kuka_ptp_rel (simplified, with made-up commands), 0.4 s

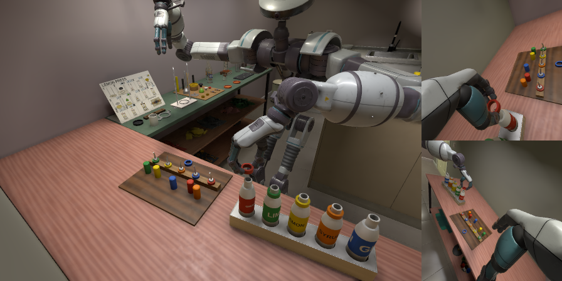R joints 96 73 -31 114 105 -95 2, 538 -363 516, 0 0 -100, 74 68 0, 119, tips 21 -14 152, 30 130 154, 6 130 155. L joints 100 69 -73 110 79 -62 16, 704 320 255, 0 0 -100, -90 44 0, 31, tips 22 -31 153, 34 -83 155, 9 -83 154. Torso joints 492. Base. Camera 1130 661 677, -55 -66 -52, -75 66 -4

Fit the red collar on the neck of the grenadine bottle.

R: PTP_REL {A1 0.03, A2 0.08, A3 0.06, A4 0.15, A5 0.08, A6 0.00, A7 0.10}
L: PTP_REL {A1 -1.53, A2 0.74, A3 -0.24, A4 -0.03, A5 -1.06, A6 1.55, A7 0.03}
L: GRIP(16.7)
